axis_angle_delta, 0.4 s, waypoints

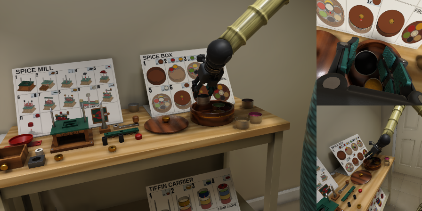R 729 -229 130, 62 -27 -74, -42 -91 -2, 53. Camera -13 548 426, 77 -56 -31, -61 -79 -7

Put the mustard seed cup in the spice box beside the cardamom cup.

position: -1.7 -3.5 -0.6; rotation: -0.15 0.93 0.35 0.4; gripper: 4.7
